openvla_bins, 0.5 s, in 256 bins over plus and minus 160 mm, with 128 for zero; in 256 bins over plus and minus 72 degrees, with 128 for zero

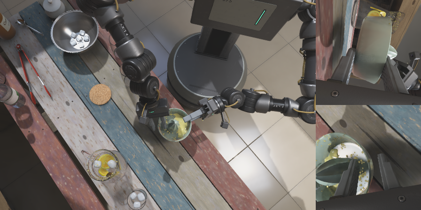R 4 79 998, 23 68 69, -97 15 17, 32. L 107 59 1022, -90 43 -13, 2 -25 -97, 42. Camera 1073, 0 -26 -97

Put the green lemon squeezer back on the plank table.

128 128 128 128 128 128 0 128 128 128 128 128 128 74
